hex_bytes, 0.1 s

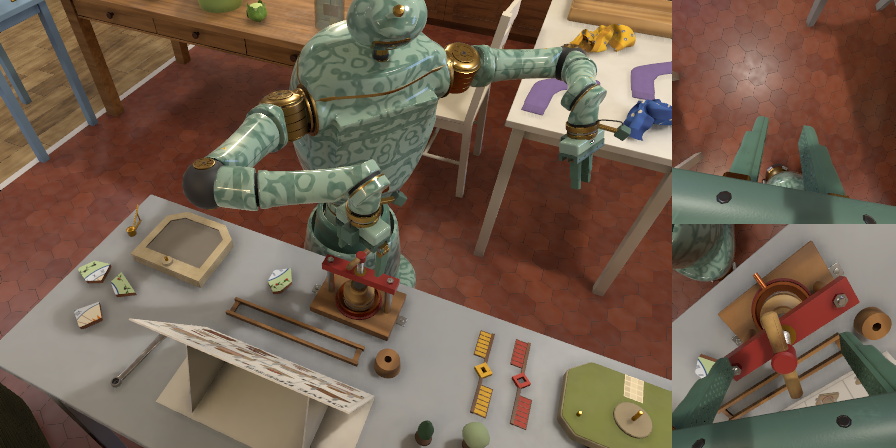R 47 818 665, 0 100 -1, 68 0 -74, 100. L 589 806 887, 22 94 -27, -79 0 -62, 30. Base. Camera 1008, -1 73 68, 100 1 0

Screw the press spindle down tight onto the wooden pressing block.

8017F38077F580E572177800800800800800800BA1800800800
